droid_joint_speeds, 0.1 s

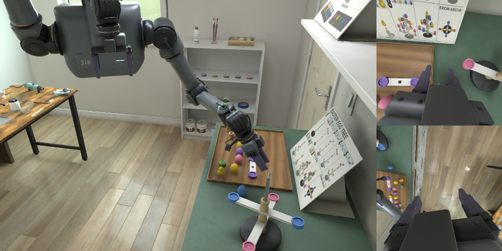R joints 149 3 -108 112 -50 49 -153, 316 55 522, 0 0 -100, 0 -100 0, 94. L joints -15 25 21 105 -6 -74 56, 404 588 140, 29 50 -81, 87 -50 0, 41. Torso joints 687. Base. Camera 1252 145 816, -87 14 -48, 17 99 -1

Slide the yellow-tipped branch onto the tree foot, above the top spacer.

[0.00, 0.00, 0.00, 0.00, 0.00, 0.00, 0.00, 0.00, -0.15, -0.08, 0.18, -0.03, 0.30, -0.24, 0.20, 0.57, 0.000, 0.000, 0.000, 0.00]
